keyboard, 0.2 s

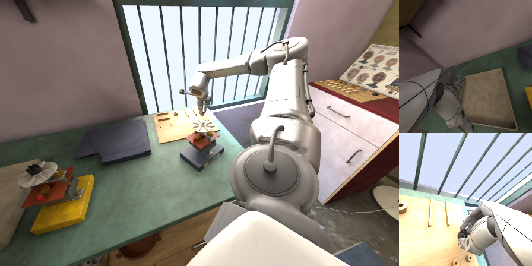R 17 448 748, 1 100 2, 30 -2 95, 16, tips 16 35 134, 25 68 135, 6 68 135, -11 44 65. L -599 222 116, 0 100 0, 81 0 -59, 104, tips 9 10 133, 25 -112 135, 6 -113 135, -11 -113 131. Base. Head -54 38. Camera 498, 0 63 78, 100 0 0

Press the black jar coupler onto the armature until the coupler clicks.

R> r23 s17 q2 x15 ring 0 1 -2
